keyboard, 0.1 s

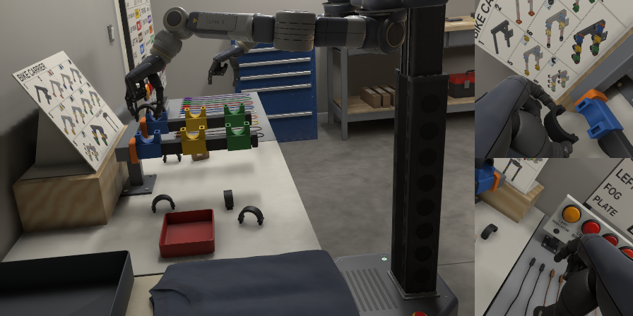R -81 340 1753, -19 98 -9, -98 -19 -6, 49, tips 15 3 124, 15 90 126, 6 44 74, -10 40 66, -21 40 59. L -264 297 1247, 2 97 -25, 100 -1 5, 33, tips 16 -12 124, 16 -77 125, 6 -45 62, -10 -43 56, -22 -42 51. Base. Camera 560, -3 34 94, 100 8 0

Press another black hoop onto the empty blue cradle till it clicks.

L> a3 f7 w6 x15
